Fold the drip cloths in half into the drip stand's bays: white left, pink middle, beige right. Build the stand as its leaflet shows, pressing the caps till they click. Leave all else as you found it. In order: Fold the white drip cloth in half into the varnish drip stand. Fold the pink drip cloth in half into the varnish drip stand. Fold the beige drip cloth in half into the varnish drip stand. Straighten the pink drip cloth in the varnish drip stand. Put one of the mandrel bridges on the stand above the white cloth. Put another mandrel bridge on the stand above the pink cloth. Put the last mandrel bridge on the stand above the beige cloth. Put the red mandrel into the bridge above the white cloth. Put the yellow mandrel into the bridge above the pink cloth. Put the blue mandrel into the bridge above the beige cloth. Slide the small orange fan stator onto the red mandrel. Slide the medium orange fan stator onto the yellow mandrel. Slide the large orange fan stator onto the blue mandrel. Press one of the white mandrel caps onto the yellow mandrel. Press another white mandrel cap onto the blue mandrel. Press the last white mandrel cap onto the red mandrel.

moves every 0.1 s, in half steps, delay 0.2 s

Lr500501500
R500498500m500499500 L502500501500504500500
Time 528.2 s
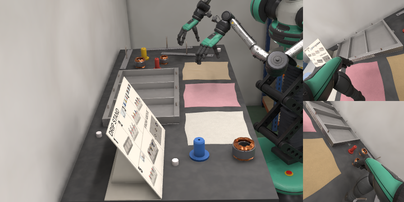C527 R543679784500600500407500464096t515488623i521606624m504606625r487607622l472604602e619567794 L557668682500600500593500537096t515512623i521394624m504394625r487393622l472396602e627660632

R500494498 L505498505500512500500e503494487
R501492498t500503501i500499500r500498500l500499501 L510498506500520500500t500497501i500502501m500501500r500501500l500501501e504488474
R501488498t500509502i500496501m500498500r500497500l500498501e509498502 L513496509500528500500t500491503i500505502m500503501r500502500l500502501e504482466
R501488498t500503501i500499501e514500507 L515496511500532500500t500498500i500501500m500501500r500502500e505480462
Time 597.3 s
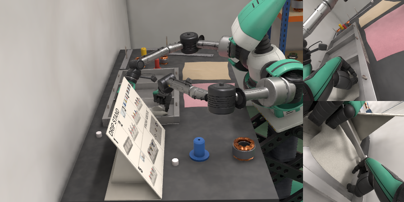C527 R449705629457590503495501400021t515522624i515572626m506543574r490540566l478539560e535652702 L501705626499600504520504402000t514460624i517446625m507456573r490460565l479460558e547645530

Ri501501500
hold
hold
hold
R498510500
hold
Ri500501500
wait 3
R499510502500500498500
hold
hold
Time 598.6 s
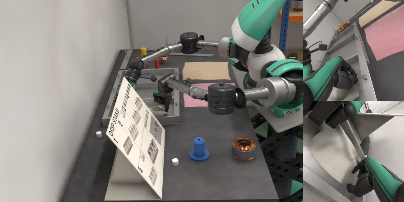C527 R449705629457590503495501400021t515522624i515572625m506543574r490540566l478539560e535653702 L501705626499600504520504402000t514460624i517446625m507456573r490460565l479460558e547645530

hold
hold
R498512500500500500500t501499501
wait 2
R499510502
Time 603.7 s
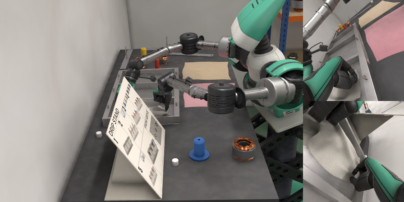C527 R448703629458591503495501400000t515544621i517556624m507545563r490543556l478542551e535652702 L501702626500600503519503402000t513458623i517450624m507456570r491459563l479460557e548644530

R499474496t503518492i504478490m500501498l500501498 L501474498m500500497r500500497l500499498
R498490500t502514494i503483493l500500499 Lt511466478m500500497l501499498
Rt502515494i503482493m499500500 Lt510478485i503514489m500500497r500499497l500499498
R500500500 Lt510480487i503512491m500500497l500499498
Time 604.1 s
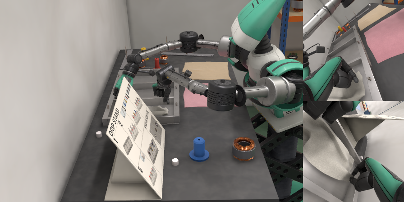C527 R448697628458591503495501400000t515543622i516556624m507546561r490543555l478543550e534650701 L501696625500600501516501401000t510443615i521469613m506455567r490460560l479460554e548642530

Rr500500501l500500501 L500500500t505522509i496475513m500501500r500500499l500501500
Rt502517493m500500501 L502498500t504520509i497478512m500503508r500501508l501502507
Lt504518508
R500500500 L500500500t501518505i498478505m500501505r500500504l500501503
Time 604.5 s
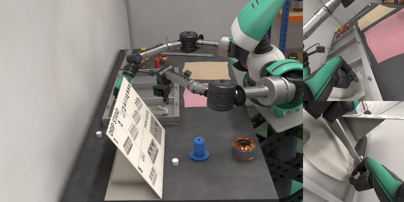C527 R448697628458591503495501400000t515542623i516556625m506546562r490543556l477542551e534650701 L501696625500600501516501401000t509449619i519460621m506455569r490460560l479460555e548642530

Ri503482492 Lt501523504i499474504m500500501r500500502l500500501
Lt503525503i499472503
Lt504516501i499484501
hold
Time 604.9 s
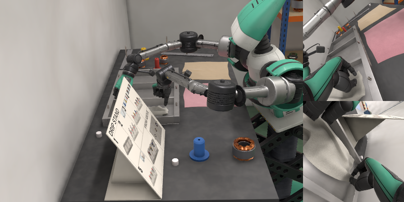C527 R448697629458591503495501400000t515542623i516556625m506546562r490543556l477542551e534650701 L501696625500600501516501401006t510468623i518438626m506456574r490460565l479461559e548642530

Li499498500
Lt501500500i499500499
Lt501500500
hold
Lt501499501i499500500
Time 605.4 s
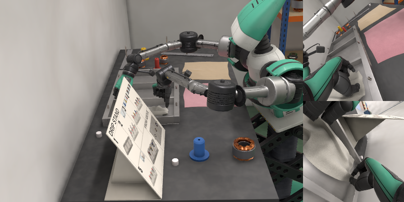C527 R448697628458591503495501400000t515542623i516556625m506546562r490543556l477542551e534650701 L501696625500600501516501401023t513480624i516427626m506456574r490460566l479461559e548642530

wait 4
L500504502t501498500i500501500
L500510502500502500500t501494499i500505499r500500499
L499516502500504500500t500499500i500502500r500499500
L497518505500506500500
